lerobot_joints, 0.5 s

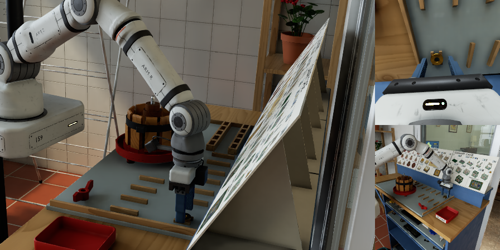R joints 14 54 75 0 50 -23, 697 -163 38, 1 0 -100, -15 99 0, 54. Torso joints 549. Base. Camera 1110 -1098 604, -39 86 -33, 90 43 6
{"j1.pos": 14.4, "j2.pos": 54.4, "j3.pos": 75.5, "j4.pos": 0.0, "j5.pos": 49.7, "j6.pos": -23.0, "grip.pos": 49, "t1.pos": 548.6, "forward.pos": 0.0, "left.pos": 0.0, "turn_left.pos": 0.0}

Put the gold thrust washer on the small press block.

{"j1.pos": 14.4, "j2.pos": 55.2, "j3.pos": 75.2, "j4.pos": 0.0, "j5.pos": 49.3, "j6.pos": -23.1, "grip.pos": 13, "t1.pos": 548.6, "forward.pos": 0.1, "left.pos": 0.0, "turn_left.pos": 0.0}
